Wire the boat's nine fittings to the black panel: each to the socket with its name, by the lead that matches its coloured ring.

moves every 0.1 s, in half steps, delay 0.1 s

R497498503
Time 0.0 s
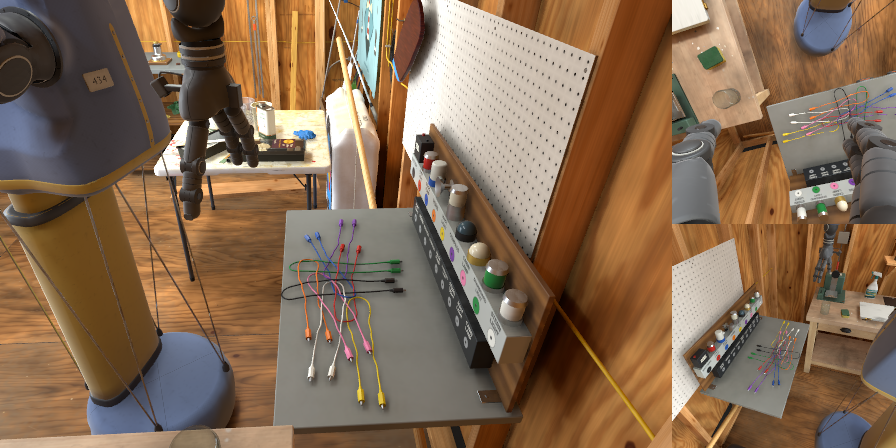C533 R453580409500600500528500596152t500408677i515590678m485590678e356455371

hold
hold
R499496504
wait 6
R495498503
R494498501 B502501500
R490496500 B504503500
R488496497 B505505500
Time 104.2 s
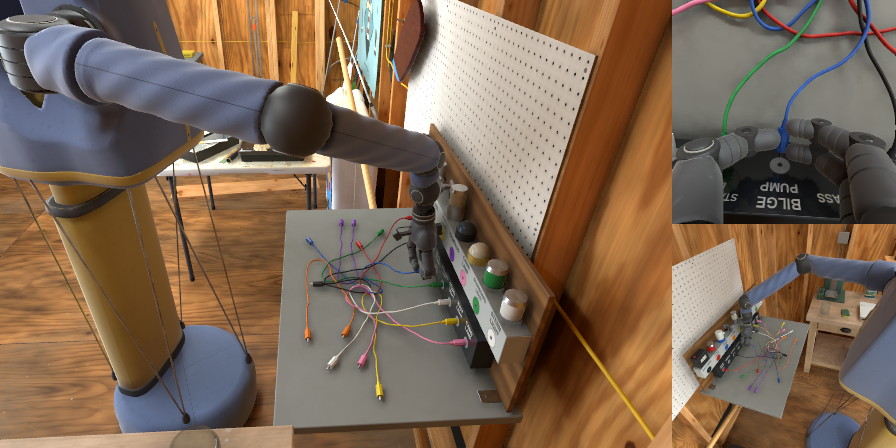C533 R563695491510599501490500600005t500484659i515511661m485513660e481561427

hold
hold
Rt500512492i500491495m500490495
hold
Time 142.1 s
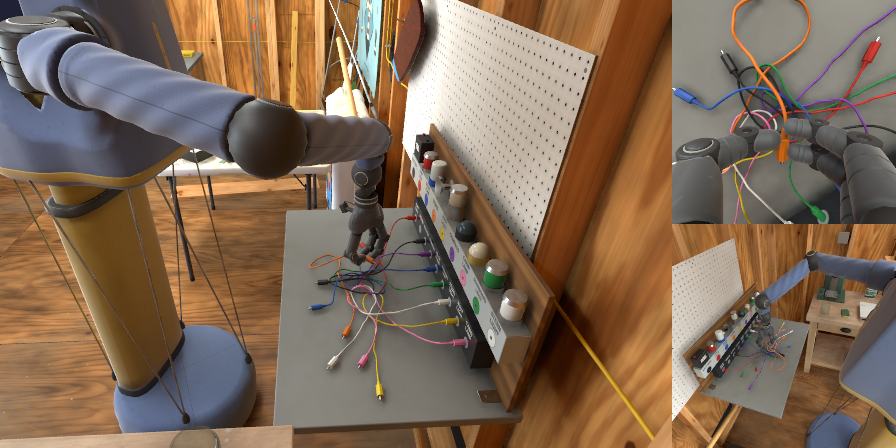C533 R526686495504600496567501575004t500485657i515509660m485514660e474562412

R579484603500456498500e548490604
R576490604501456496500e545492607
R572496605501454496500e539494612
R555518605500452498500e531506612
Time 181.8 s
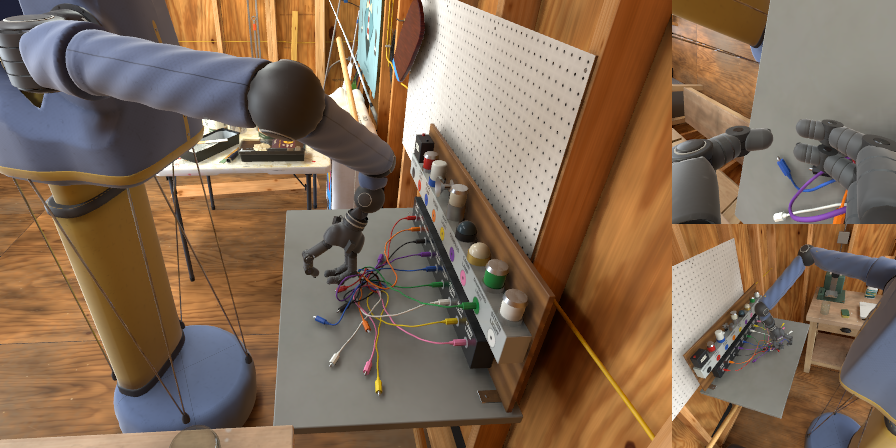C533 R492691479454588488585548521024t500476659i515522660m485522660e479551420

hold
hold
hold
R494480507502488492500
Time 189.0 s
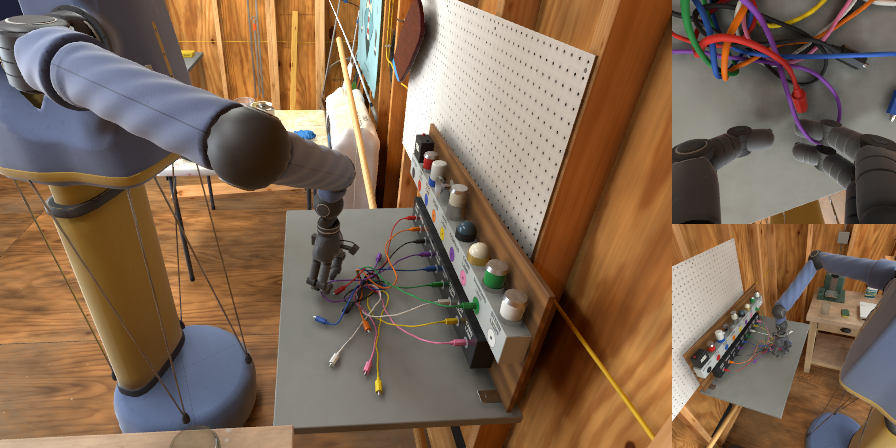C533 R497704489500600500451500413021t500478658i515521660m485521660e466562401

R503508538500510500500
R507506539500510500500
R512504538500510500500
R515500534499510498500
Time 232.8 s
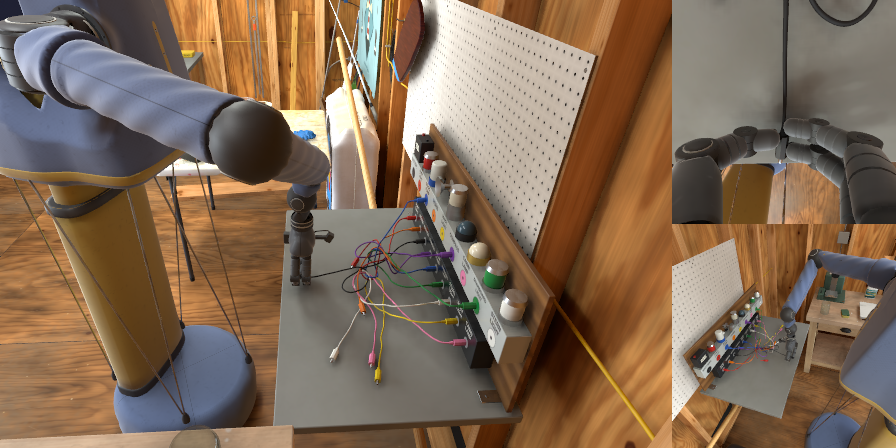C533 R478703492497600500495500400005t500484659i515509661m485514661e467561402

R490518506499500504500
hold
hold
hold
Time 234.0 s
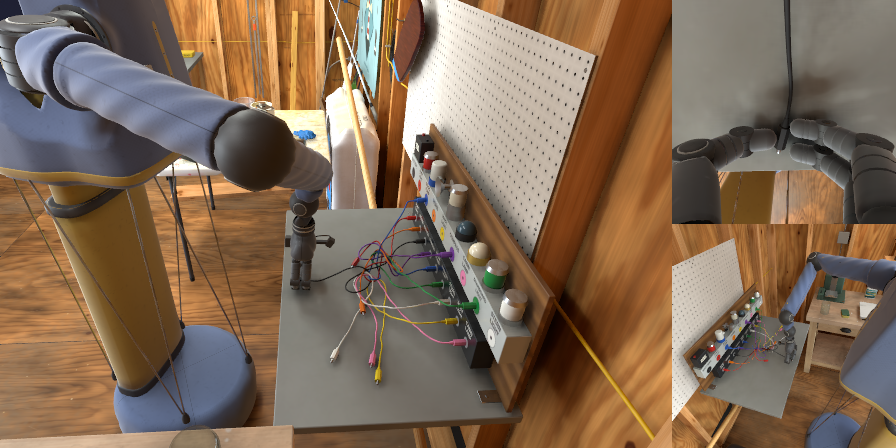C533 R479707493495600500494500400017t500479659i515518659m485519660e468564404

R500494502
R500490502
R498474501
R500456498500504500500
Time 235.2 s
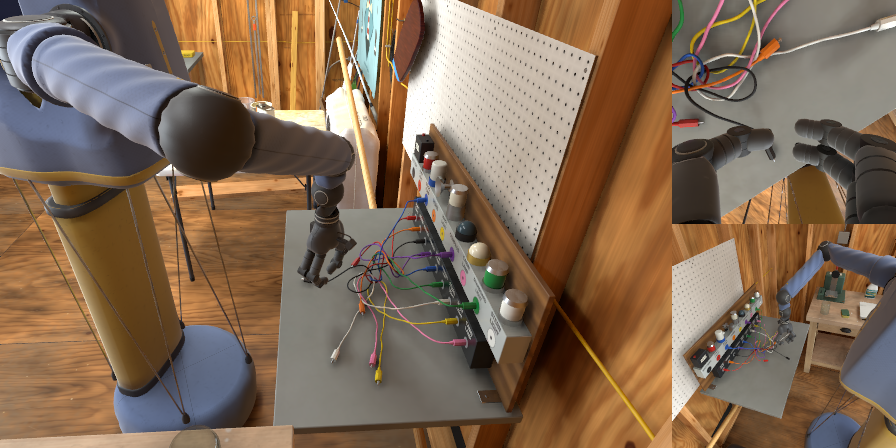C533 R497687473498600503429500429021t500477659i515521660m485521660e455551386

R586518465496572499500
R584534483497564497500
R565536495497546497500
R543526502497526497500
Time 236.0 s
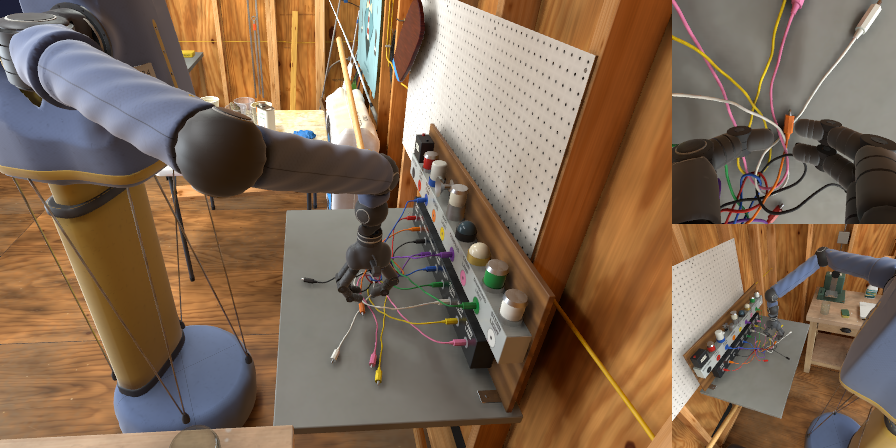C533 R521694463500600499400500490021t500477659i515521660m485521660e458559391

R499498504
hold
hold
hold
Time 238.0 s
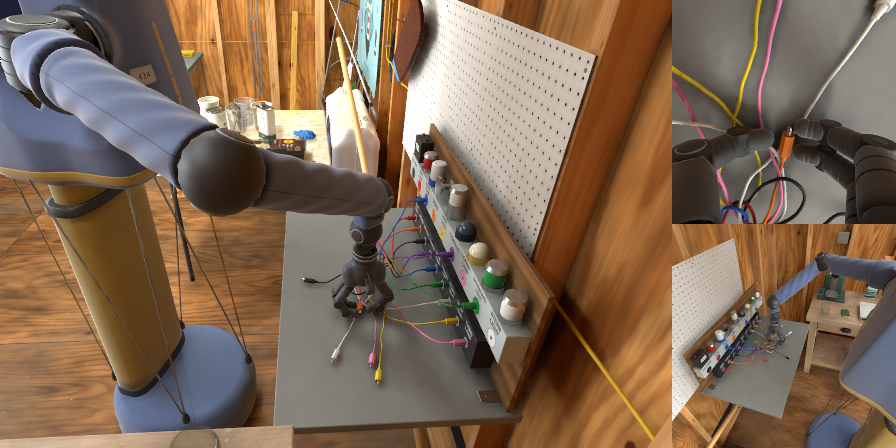C533 R519707462500600500400500493020t500478658i515520660m485521660e458567391

R496496507t500503500i500495500m500495500
Rt500503500i500495500
Rt500503500i500495500m500495500
Rt500499500i500499500m500499500
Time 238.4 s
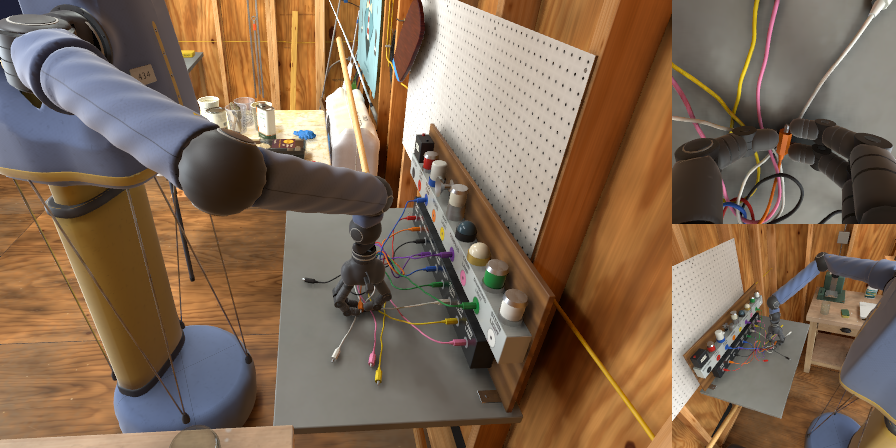C533 R519707463500600500400500493010t500483659i515515660m485515660e458567392

Rt500507495i500493496m500493497
Rt500515490i500487492m500488493
Rt500520487i500483490m500483491
hold
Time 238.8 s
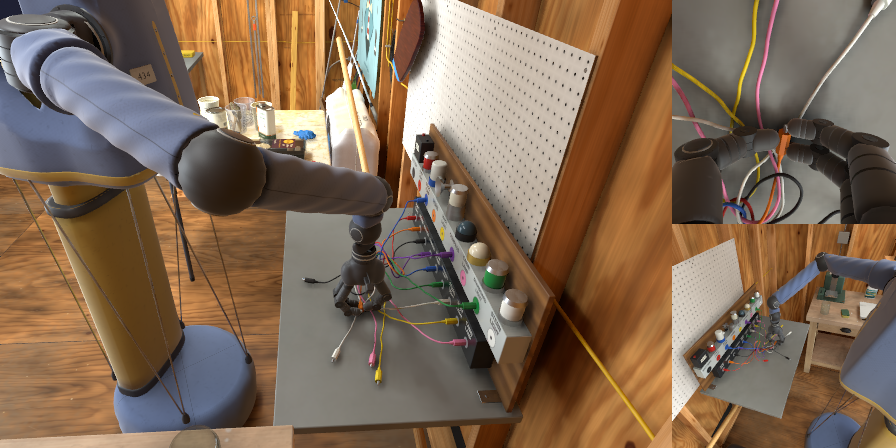C533 R519707463500600500400500493006t500484658i515512659m485513660e458567392

hold
R494484492500510500500
R486474480500520500500t500519488
R469472476500534500500
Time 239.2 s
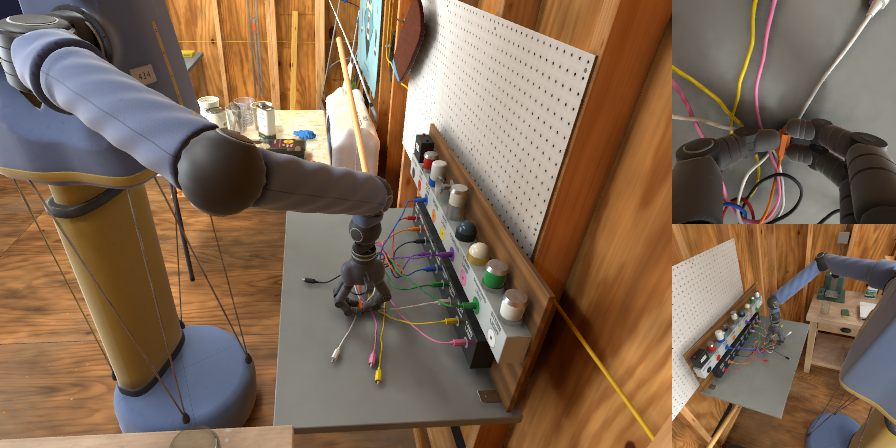C533 R518706462500600500400500496005t500485658i515511659m485513660e457567391

R452474478502548500500
R433478480504562501500
R423482480504568501500e437510444
R419488485502564499500e438510448
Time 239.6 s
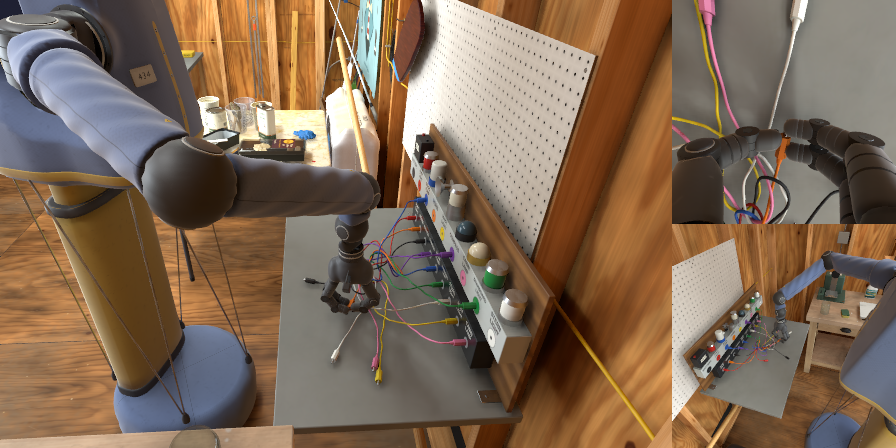C533 R508700457501600501405500531002t500486658i515508658m485513660e447567381

R422492490502556499500t500517488i500494497m500482490e441514455
R423500496502550500500e447520463
R426504499502544500500e452518468
R425510503502538500500e453520471
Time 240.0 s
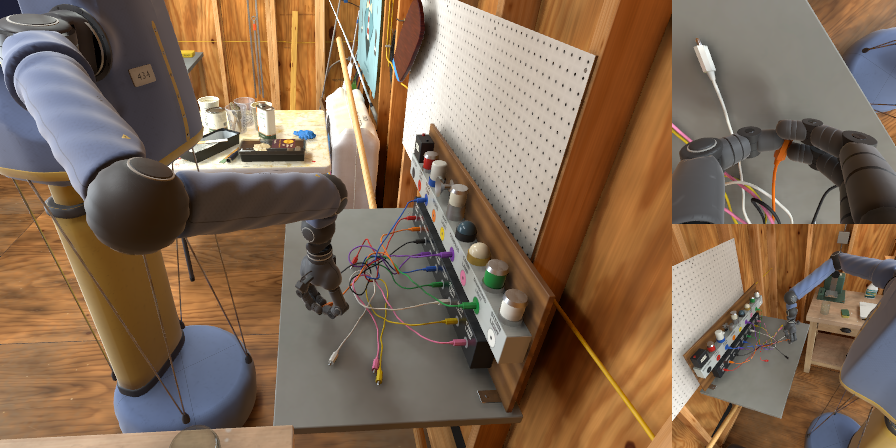C533 R491699455504600502427501568000t500488658i515501654m485514660e435569371

R427510503502534500500e455518473
R437516504502528500500e462520479
R452522501500522500500e471522485
R467526500500514500500e479520491
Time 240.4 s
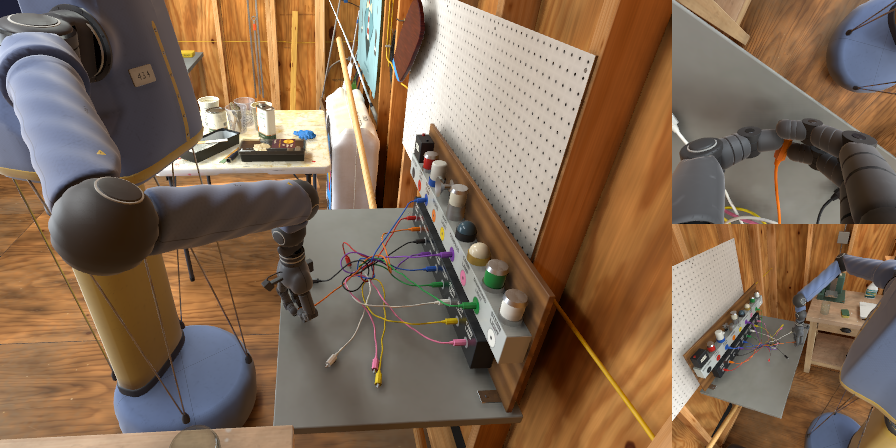C533 R477702455505600503447500585000t500488658i515501654m485514660e426573366

R479524501500506500500
R489514502
R496504501
hold
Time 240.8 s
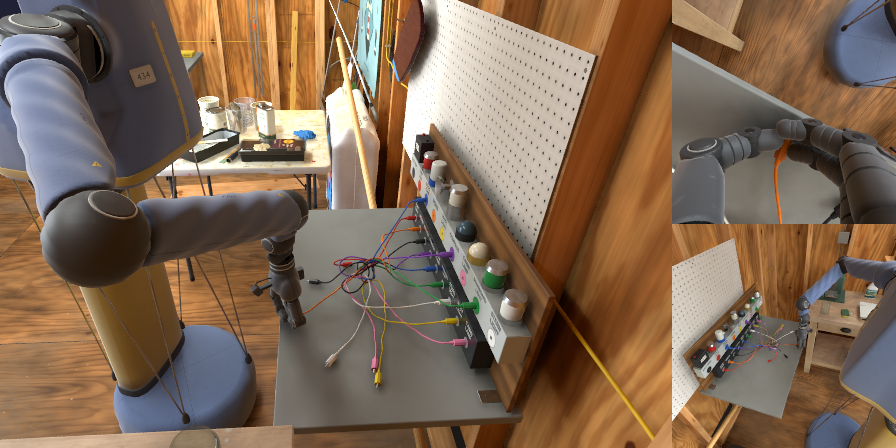C533 R472707455506600502453501588000t500488658i515501654m485514660e424577365

hold
hold
hold
hold
R513500507500500502500
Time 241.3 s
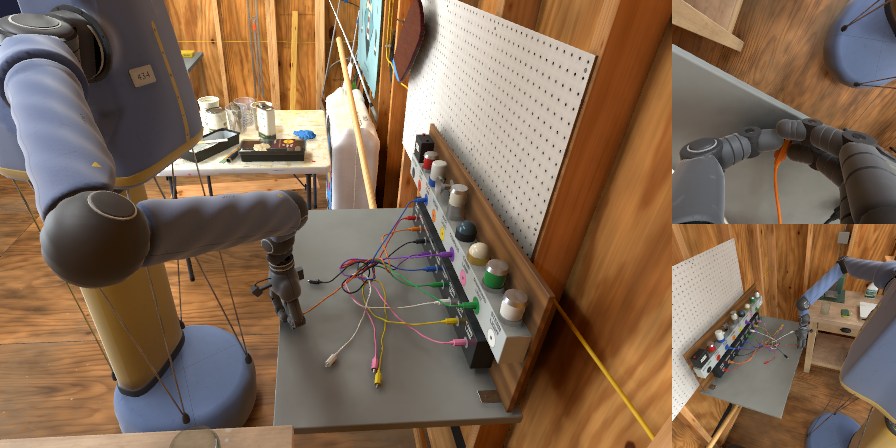C533 R472707455506600502453500588000t500488658i515501654m485514660e424577365

R525500514
R534498520497500503500
R538498523497500505500t500513490i500498499m500484492
R536498523t500510493i500500501m500487494
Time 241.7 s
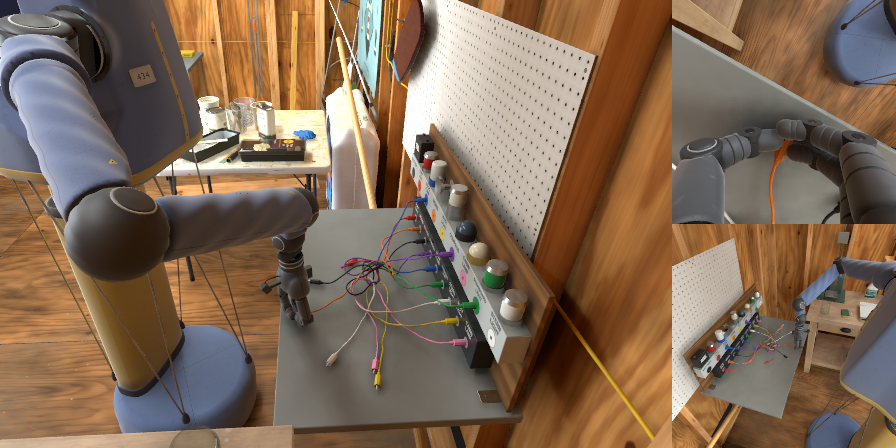C533 R478707458503600501454500589000t500488658i515501654m485514660e429577368

R527498517498500501500t500507495i500503502m500490495
R514496511t500506496m500491496
hold
Rt500508494m500490495
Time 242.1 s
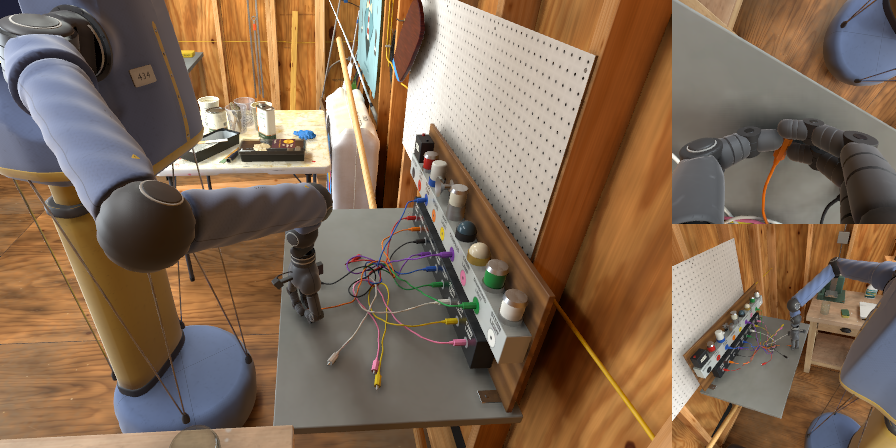C533 R483707461502600500454500589000t500487658i515503656m485514660e436578373

Rt500510493i500499499m500488494
R500498502t500508494m500490495
Rt500503499m500496499
Rt500499500i500501500m500501500
Rt500498500i500503501m500502500
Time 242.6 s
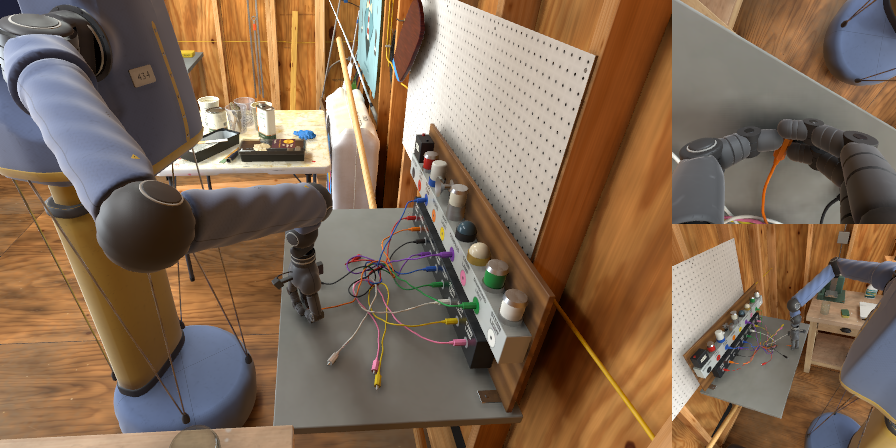C533 R483707461502600500454501589000t500487658i515502655m485514660e436578373

Rt500496500i500505501m500503500
Rt500495500i500506501m500504500
Rt500492500i500516503m500509500
Ri500519504m500507500
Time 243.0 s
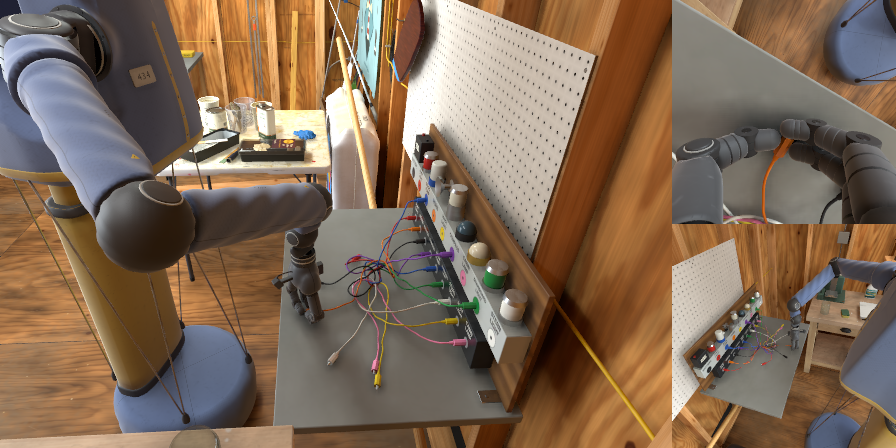C533 R483707461502600500454501589005t500484659i515506656m485517661e436578373

Ri500519504m500505499
Ri500513503
Ri500501501m500498500
Ri500496500m500497500
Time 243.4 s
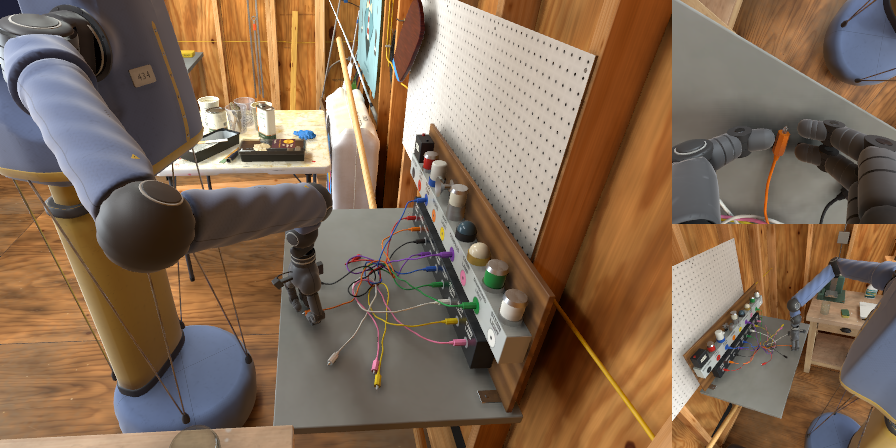C533 R483707461502600500454501589025t500478659i515526660m485524660e436578373

Ri500494500
hold
R500494502
R500492502
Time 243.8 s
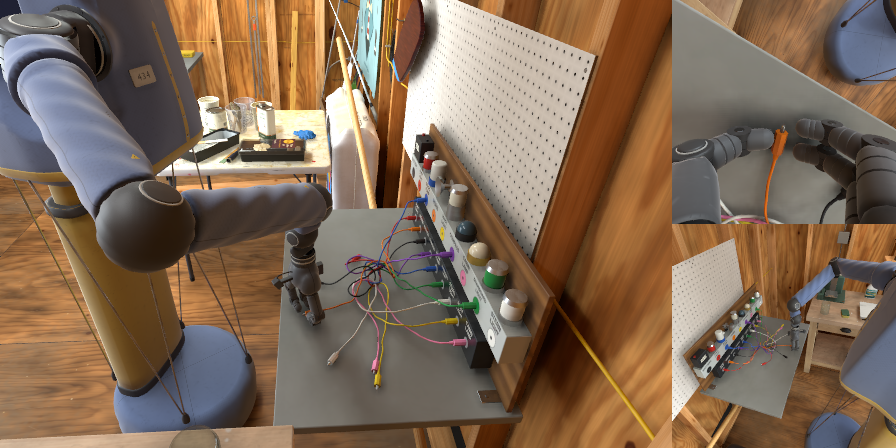C533 R483707461502600500454501589022t500477659i515522660m485521660e436578373

R497490503
R497476503
R501458504500498500500e499474494
R508438518500496500500e512464501
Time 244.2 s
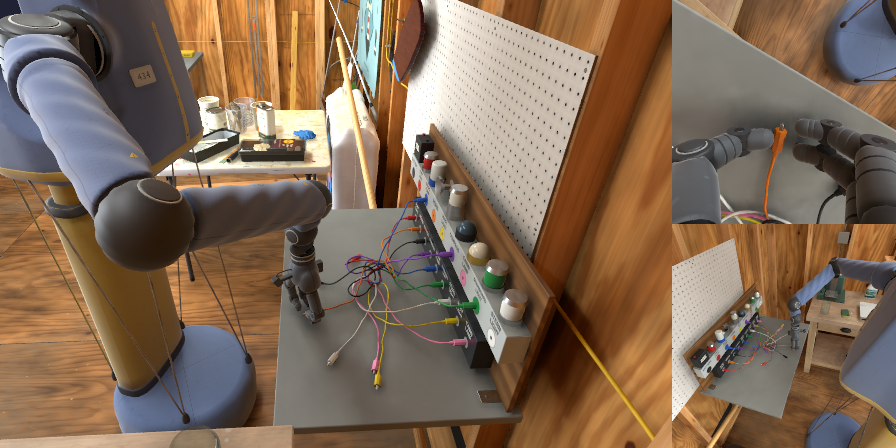C533 R483704461502600500454501589021t500477659i515521660m485521660e436576373

R516426539502494500500e527462515
R529436568502490500500e551472537
R544456593500484500500e574484561
R551472605500482500500e581496575
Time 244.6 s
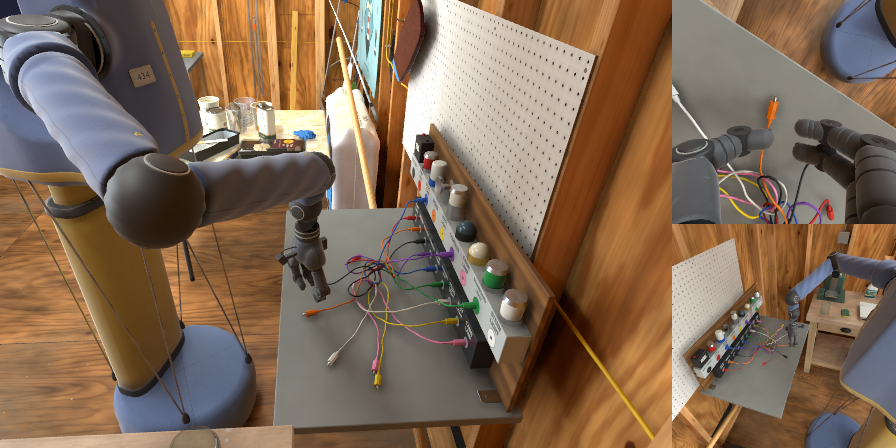C533 R487691469502600502449500586021t500477659i515521660m485521660e443568377

R555478605500482500500e586472582
R558488602500482498500e586460590
R561498601500482498500e574484589
R561512599502482499500e560508584
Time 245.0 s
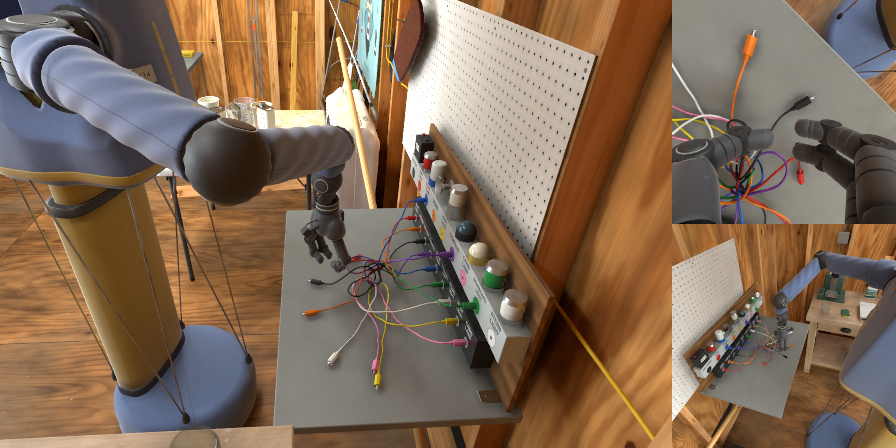C533 R500687491503600502438500578021t500477659i515521660m485521660e462563396

R562520593502482499500
R560526584500484498500
R556526575500486498500
R542520557501490496500
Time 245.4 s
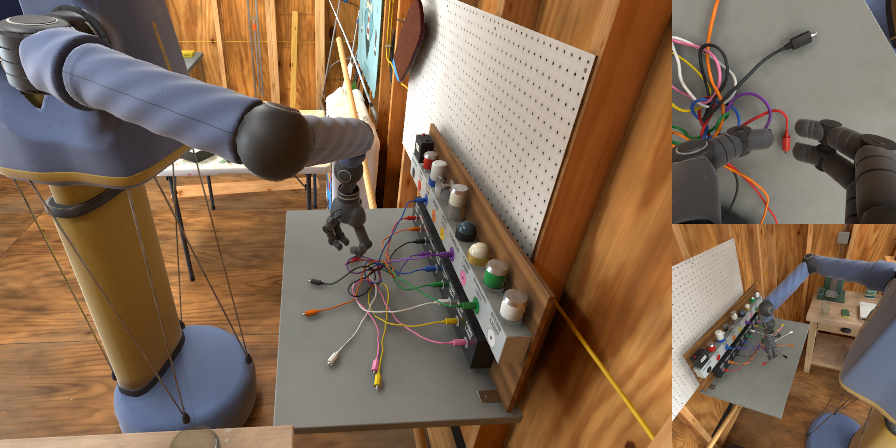C533 R514691511502600503428499569021t500477659i515521660m485521660e475566416

R526512537501494496500
R510504517
hold
R498498501
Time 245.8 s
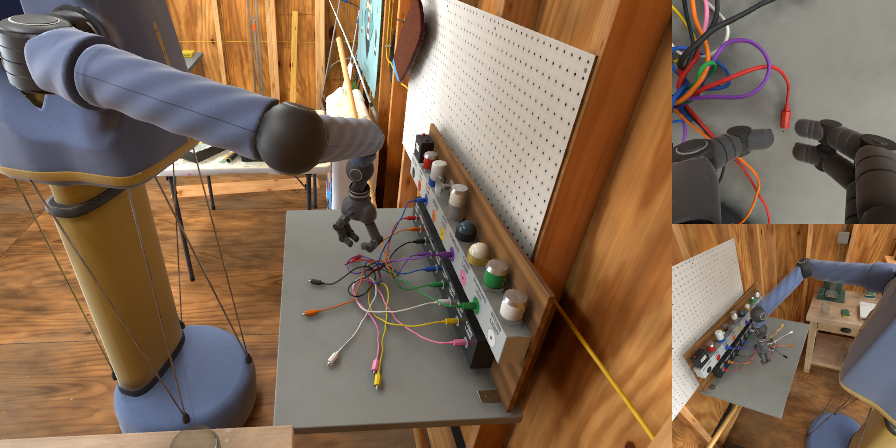C533 R521695520503600503424500565021t500477659i515521660m485521660e479568425

hold
R498500501
R494512499500502500500
R489524495
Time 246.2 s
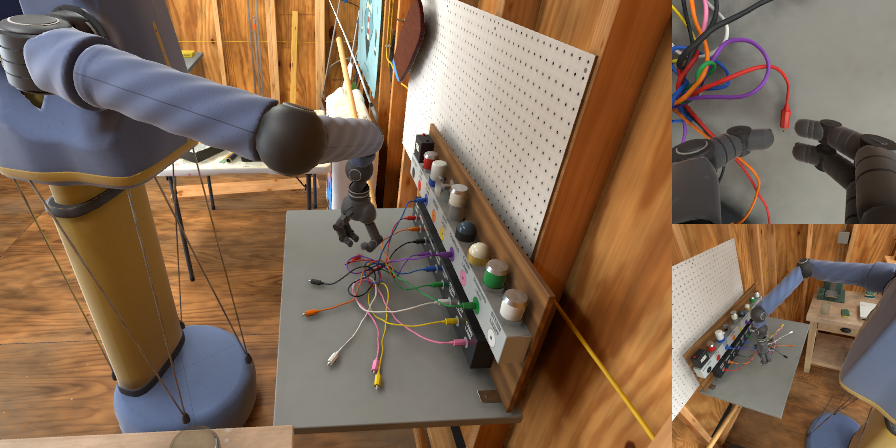C533 R520695520503600504424500565021t500477659i515521660m485521660e479569425

R487532495500504500500
R487532495500506500500e493520494
R491530496
R494528499
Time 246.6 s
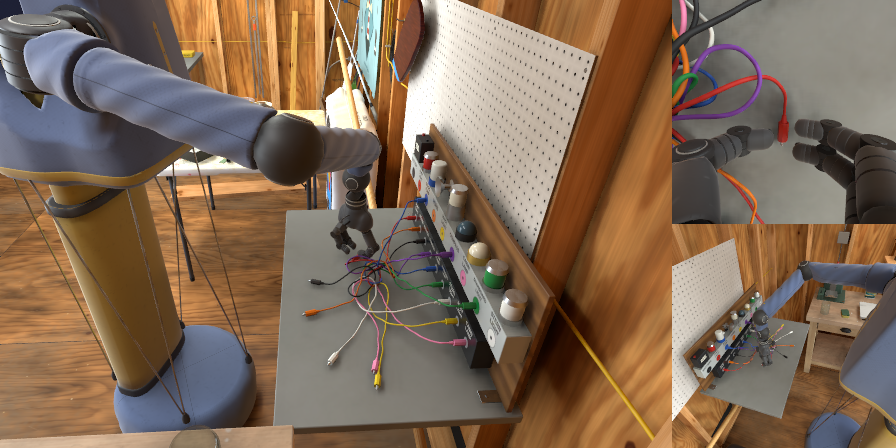C533 R518701518503600504426500568021t500477659i515521660m485521660e478573424

R496526501
R500520502
R500510502
hold
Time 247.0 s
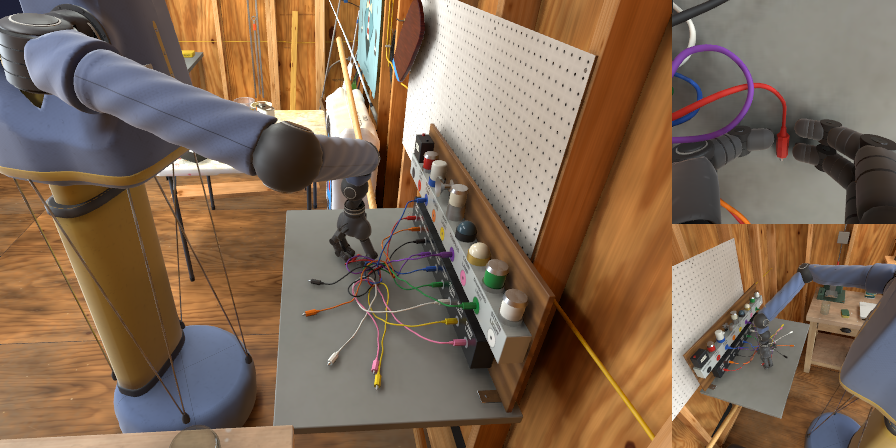C533 R518707517503600504427500568021t500477659i515521660m485521660e478577424

hold
R498500501t500503500i500496500m500496500
R496500501m500495500
Rt500504500i500496501m500495500
Rt500504500i500496501m500495500
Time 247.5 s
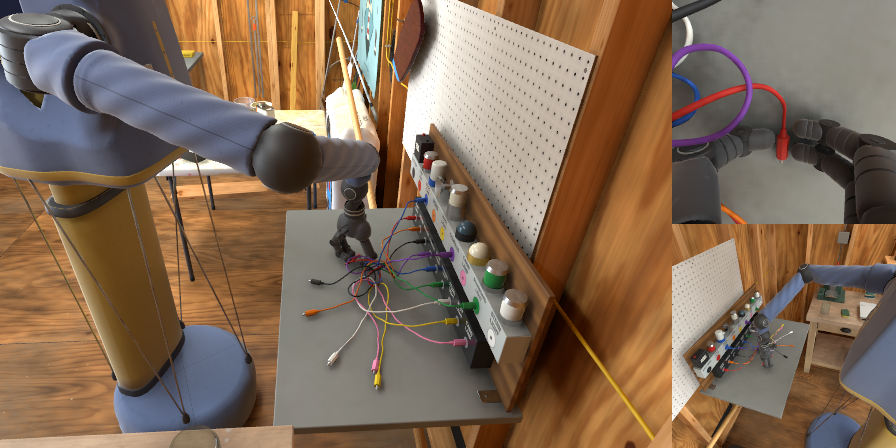C533 R517708517503600504427500568017t500479659i515518659m485518660e477577424

Ri500496501m500495500
Rt500504500i500496501m500495500
Rt500498500i500495501m500501500
hold
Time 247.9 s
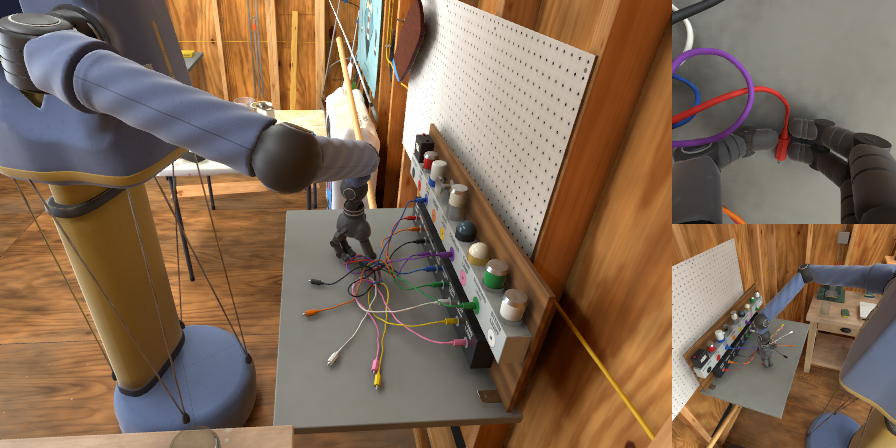C533 R517708517503600504427500568009t500482659i515514660m485514661e477577424

Ri500495500
Ri500495500
Ri500495500
Rt500502500i500501500m500499500
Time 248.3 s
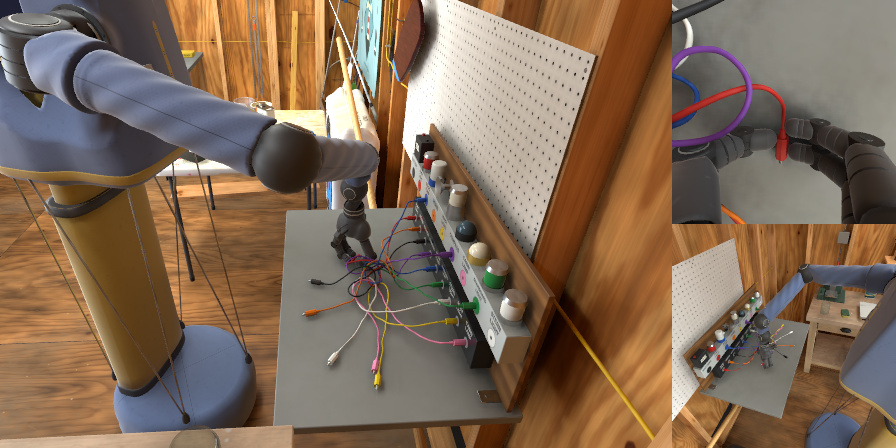C533 R517708517503600504427500568010t500480659i515509660m485516660e477577424

Rt500509496i500495497m500493497
Rt500516491i500490493m500487493
R497496503t500521488i500485491m500483491
R500480502m500484491
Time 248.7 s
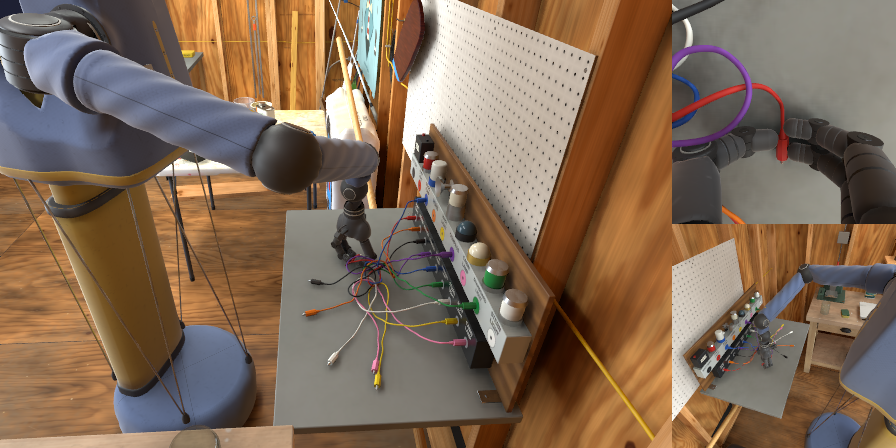C533 R517708517503600504427500568006t500483658i515508659m485514660e477577424

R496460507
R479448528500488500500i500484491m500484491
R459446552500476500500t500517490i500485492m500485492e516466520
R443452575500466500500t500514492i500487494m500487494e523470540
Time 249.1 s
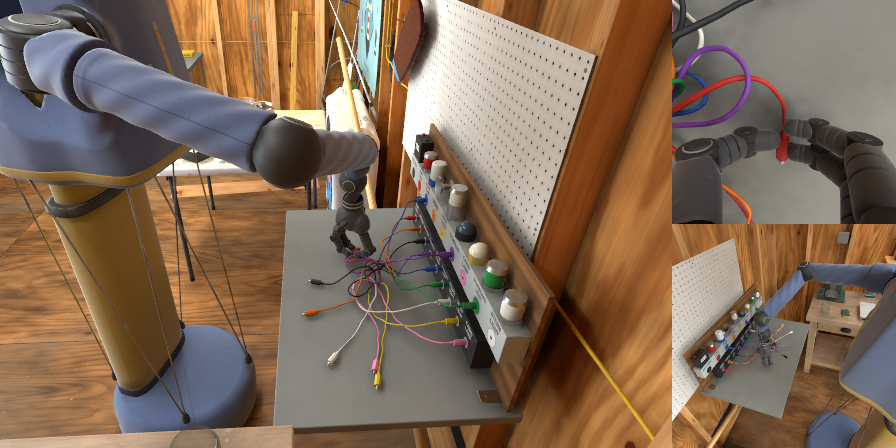C533 R516701520503600504424500565004t500484658i515509659m485514660e478573424

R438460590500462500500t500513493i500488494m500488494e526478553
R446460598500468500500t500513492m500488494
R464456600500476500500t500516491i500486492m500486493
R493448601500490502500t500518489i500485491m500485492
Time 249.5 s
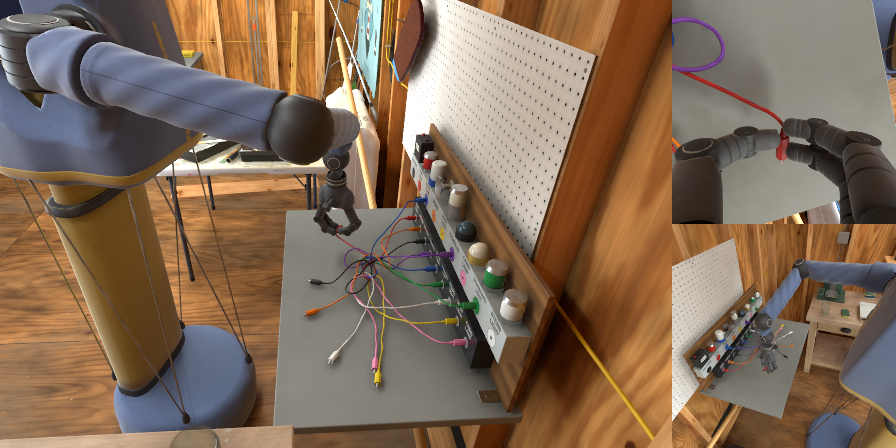C533 R504692538503600505410500544004t500484658i515508660m485513660e484567436

R520442599500506502500t500520488i500484490m500483491
R545438589500524502500t500520487i500484490
R562434576500536500500e518472572
R580424554500550500500m500483490e512466552
